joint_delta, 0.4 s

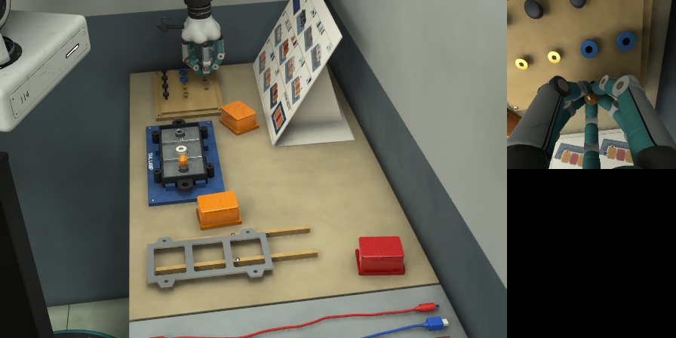R joints -73 70 64 0 46 27, 252 639 52, 0 0 -100, 70 72 0, 14, tips 0 -15 146, 14 -5 146, 9 13 146, -9 12 146, -14 -5 146. Torso joints 858. Base. Camera 802 -985 901, -21 80 -57, 97 23 -3

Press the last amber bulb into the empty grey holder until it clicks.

R527379710500411509486t500512493i485505490m489486490r511486489l516506490 B500500500
